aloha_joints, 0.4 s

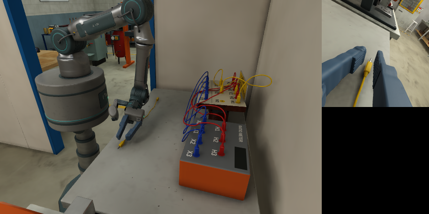R joints 20 65 123 -98 71 0, 319 -349 46, -24 -91 -34, -97 20 16, 21. Torso joints 310. Base. Camera 503 -1032 532, -2 89 -46, 100 1 -2
[0.342, 1.141, 2.154, -1.710, 1.238, -0.004, 0.23, 0.310, 0.000, 0.000, 0.000]

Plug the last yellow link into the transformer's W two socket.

[0.337, 1.170, 2.138, -1.703, 1.224, 0.005, 0.23, 0.310, 0.000, 0.000, 0.000]
